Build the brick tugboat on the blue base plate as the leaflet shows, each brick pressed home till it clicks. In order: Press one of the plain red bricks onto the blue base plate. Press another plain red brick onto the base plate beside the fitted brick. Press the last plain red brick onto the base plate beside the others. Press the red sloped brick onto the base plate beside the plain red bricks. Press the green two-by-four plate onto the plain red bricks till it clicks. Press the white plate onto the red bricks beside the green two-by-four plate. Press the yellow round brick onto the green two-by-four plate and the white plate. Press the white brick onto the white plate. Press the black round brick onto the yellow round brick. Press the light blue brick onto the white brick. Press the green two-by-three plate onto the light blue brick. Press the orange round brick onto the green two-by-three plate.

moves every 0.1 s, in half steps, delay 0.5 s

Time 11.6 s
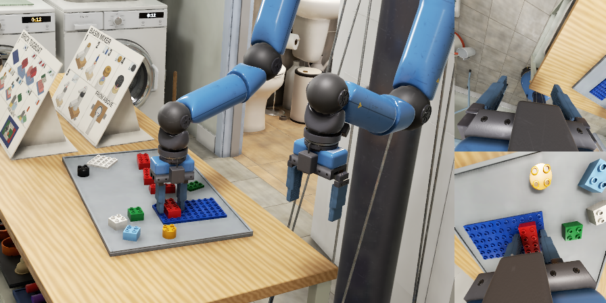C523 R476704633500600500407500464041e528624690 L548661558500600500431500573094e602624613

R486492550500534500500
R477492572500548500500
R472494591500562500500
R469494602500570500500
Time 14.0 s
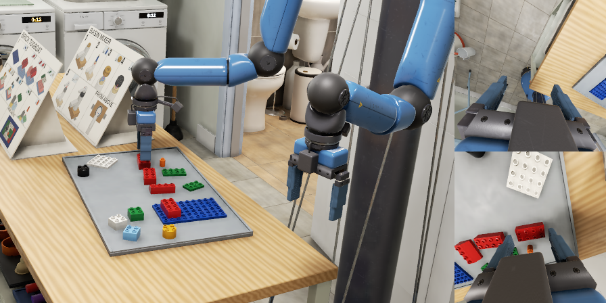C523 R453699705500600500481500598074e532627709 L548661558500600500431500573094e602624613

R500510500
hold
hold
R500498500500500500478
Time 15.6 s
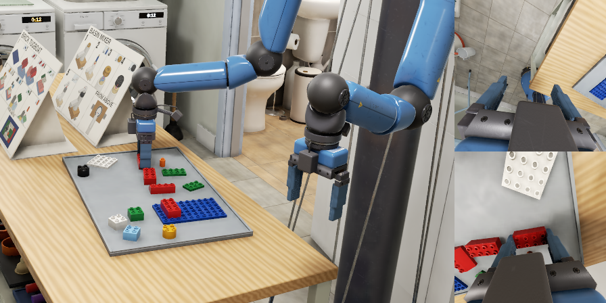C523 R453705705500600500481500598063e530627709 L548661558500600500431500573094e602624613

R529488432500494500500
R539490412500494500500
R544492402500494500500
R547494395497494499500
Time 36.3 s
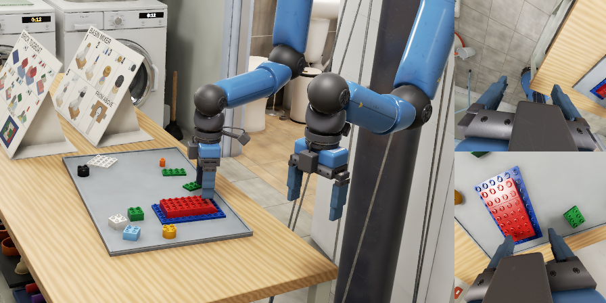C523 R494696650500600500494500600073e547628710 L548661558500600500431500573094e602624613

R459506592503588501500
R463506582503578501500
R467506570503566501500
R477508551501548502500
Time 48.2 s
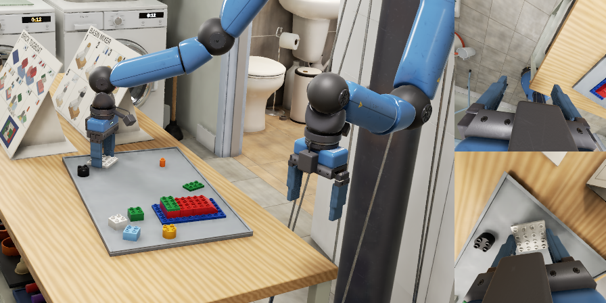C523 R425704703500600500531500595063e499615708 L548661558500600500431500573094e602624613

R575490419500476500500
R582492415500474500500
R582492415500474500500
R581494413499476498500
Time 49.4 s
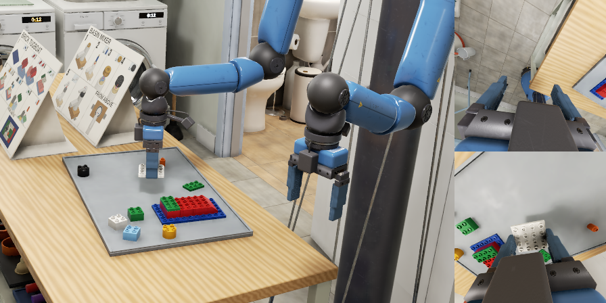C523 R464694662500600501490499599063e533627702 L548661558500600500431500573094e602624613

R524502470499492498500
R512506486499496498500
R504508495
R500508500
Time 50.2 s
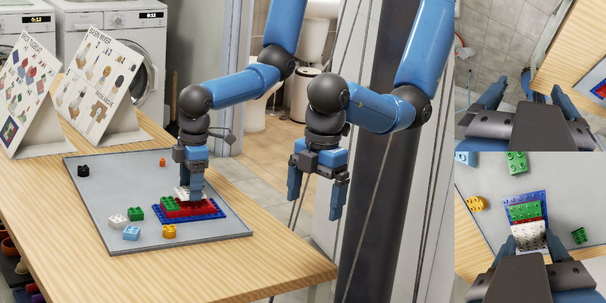C523 R488695637500600500465500594063e537627699 L548661558500600500431500573094e602624613

R500512500
R500520500
R497514499
R497506499
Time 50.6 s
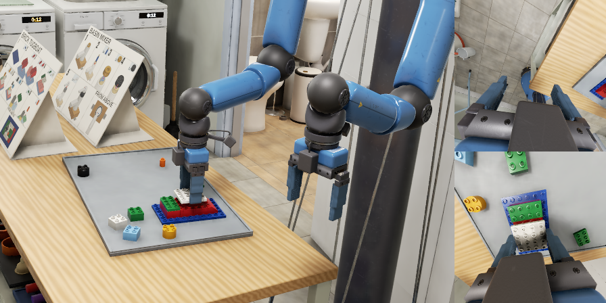C523 R487696637500600500465500594063e537627698 L548661558500600500431500573094e602624613

R497502499
R500504500
R500506500
R500508500
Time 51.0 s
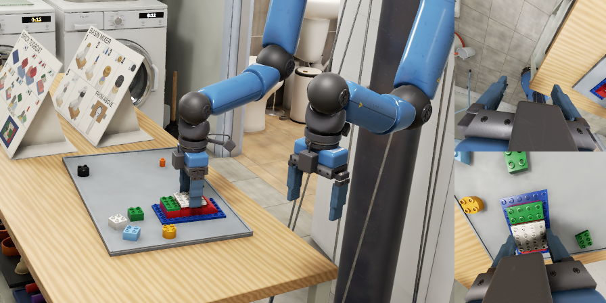C523 R487699637500600500465500594063e537627698 L548661558500600500431500573094e602624613

R500512500
R500514500502500499500
hold
hold
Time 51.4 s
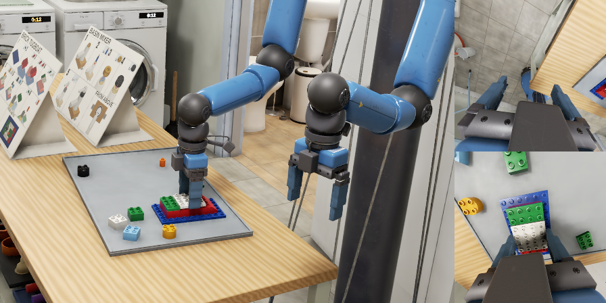C523 R487699637500600500466500594063e537627698 L548661558500600500431500573094e602624613

hold
R500508500
R500502500500500500510
R500500500500500500506
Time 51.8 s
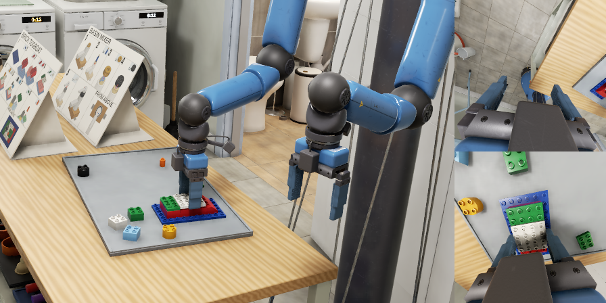C523 R487699637500600500466500594063e536627697 L548661558500600500431500573094e602624613

hold
hold
hold
hold
R500498500
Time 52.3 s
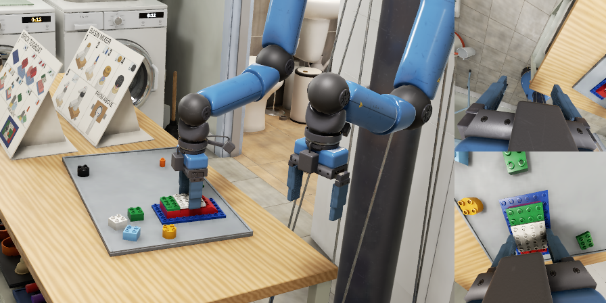C523 R487699637500600500466500594063e537627698 L548661558500600500431500573094e602624613

R500488500
R498478501
R498484501
R500494500
hold
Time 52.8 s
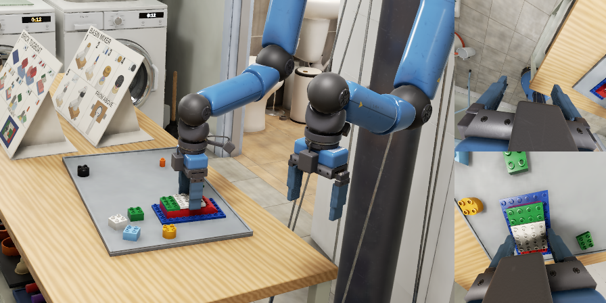C523 R487699637500600500466500594069e537627698 L548661558500600500431500573094e602624613

R500500500500500500471
hold
hold
hold
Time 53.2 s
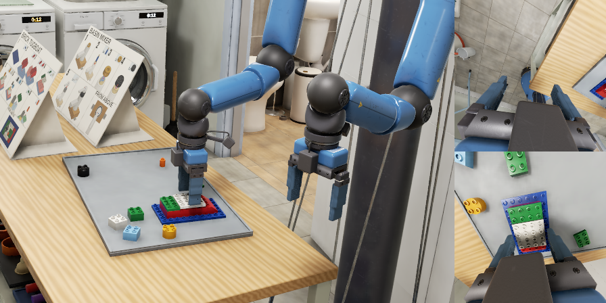C523 R487696637500600500466500594069e537627698 L548661558500600500431500573094e602624613

hold
hold
R500502500
R500506500
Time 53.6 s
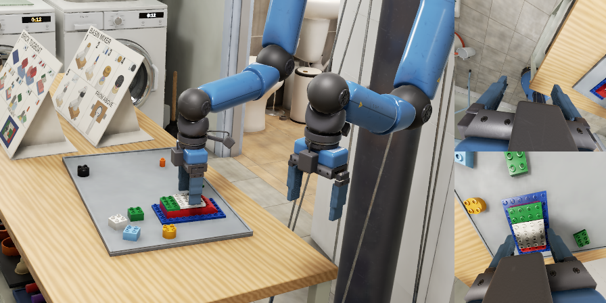C523 R487696637500600500466500594058e537627698 L548661558500600500431500573094e602624613

R500512500
R500518500
R501530502
R501540502
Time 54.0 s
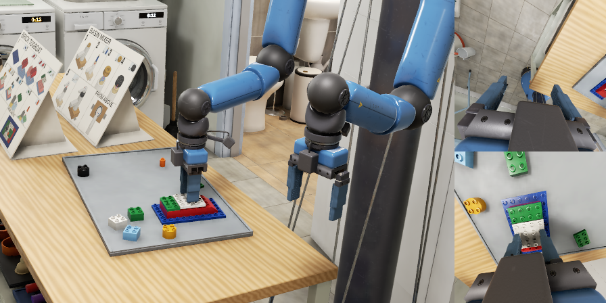C523 R487696637500600500466500594040e537627698 L548661558500600500431500573094e602624613

R501546502501500497500
R501548502
R501546502502500496500
R501546502506500494500
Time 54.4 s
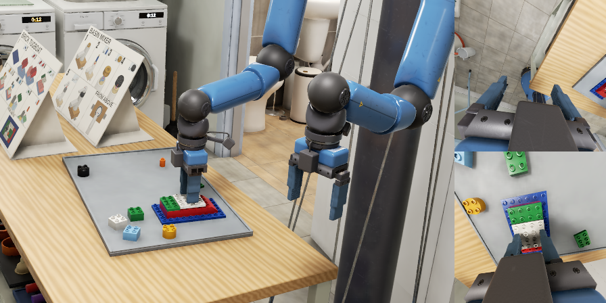C523 R487697637500600500466500594040e536627698 L548660558500600500431500573094e602624613

R501546502506500494500
hold
hold
R501522502502500499500
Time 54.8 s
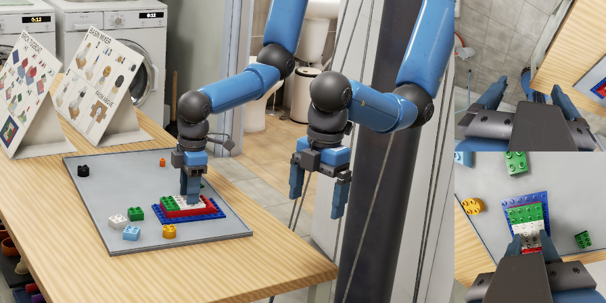C523 R487698637500600500466500594040e536626697 L549660559500600500431500573094e602624613

R501500502498500501500
R500492500
R500486496500500500503
R498482485
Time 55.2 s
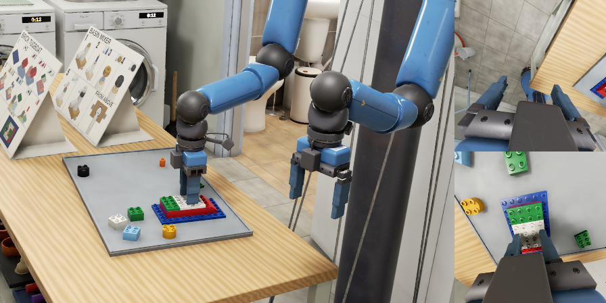C523 R487698637501600501466500594040e535626696 L549660559500600500431500573094e602624613

R492482467
R481486437500502500500
R472494412500504500500
R464502400
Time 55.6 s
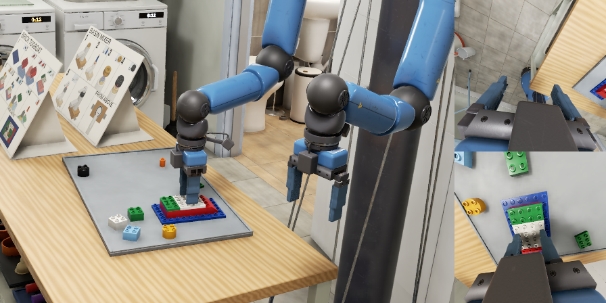C523 R486697636501600500465500594040e536627698 L547661557500600500431500572094e602624612

R467506405500502500500
R478510427
R487514454498502501500
R495516480
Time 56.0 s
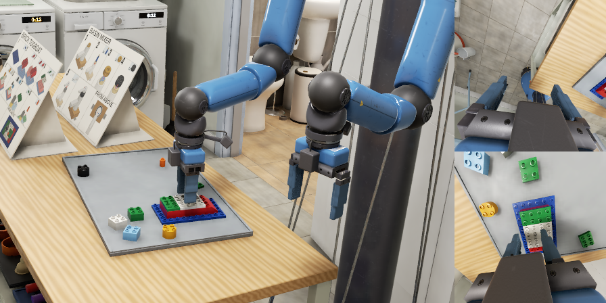C523 R484694626500600500467500594043e529624687 L549660558500600500431500573094e602624613

R500516496
R501512502
hold
R498502501
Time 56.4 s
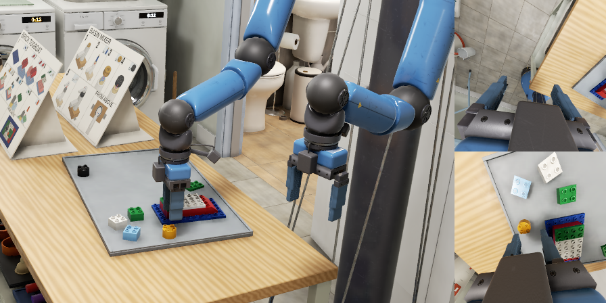C523 R478695609500600501468499595043e521616673 L548661557500600500431500573094e602624613

hold
R500500500
hold
R501502502
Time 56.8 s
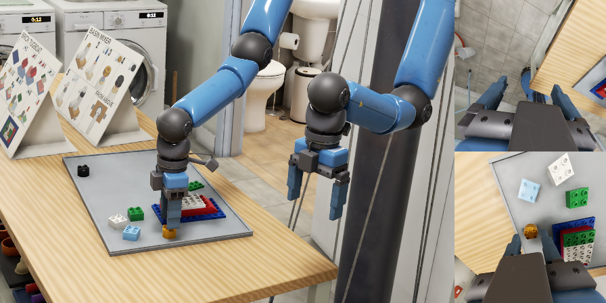C523 R477699606500600500468500595043e519614669 L548661558500600500431500573094e602624613

R501516502
R498530501
R497528499
R497518499
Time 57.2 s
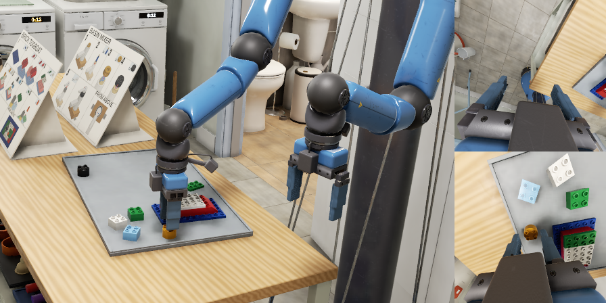C523 R477699606500600500468500595043e519614669 L548661558500600500431500573094e602624613

R500510500
hold
hold
R501498502500500500477
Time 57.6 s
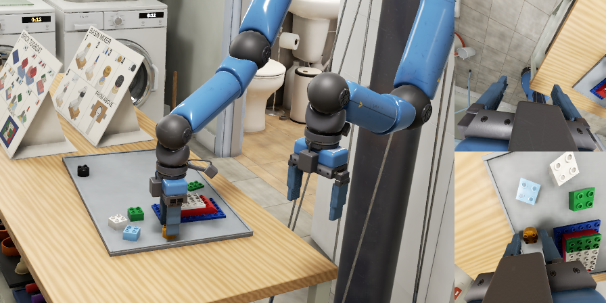C523 R477704606500600500468500595043e517612667 L548661558500600500431500573094e602624613

hold
hold
hold
hold
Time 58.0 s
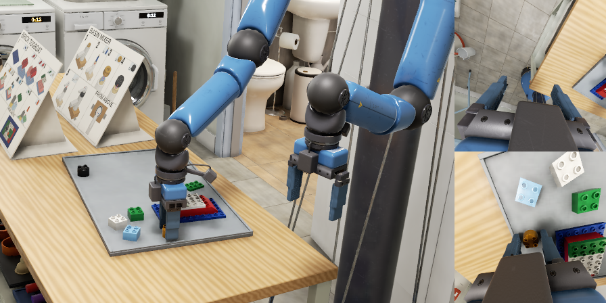C523 R476705606500600500468500595043e517611666 L548661558500600500431500573094e602624613

hold
hold
hold
R500482500
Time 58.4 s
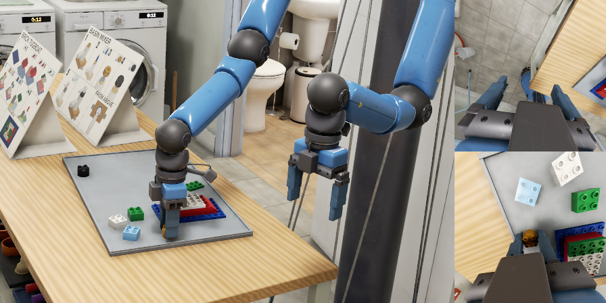C523 R477705606500600500468500595031e517611666 L548661558500600500431500573094e602624613

R500464500
R500454500
R501450506
R505458527
R506472554502498499500
R508486588500496500500
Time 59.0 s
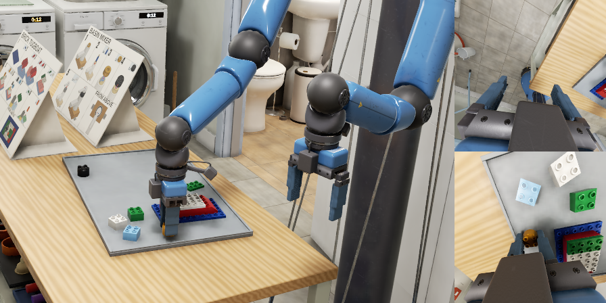C523 R476702606500600500468500595030e517612667 L548661558500600500431500573094e602624613

R509494611500496500500
R511504601
R508510572502498499500
R503512537
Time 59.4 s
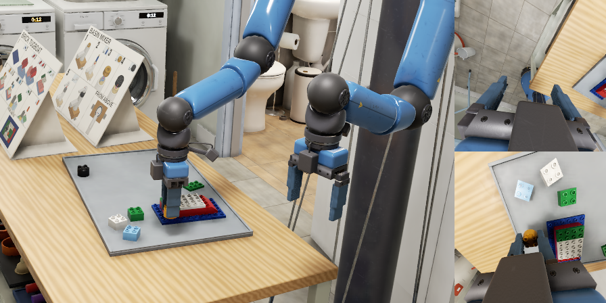C523 R477692612500600500468500595030e523618676 L548661558500600500431500573094e602624613

R500512512
R500510500
R499506498
R500502500
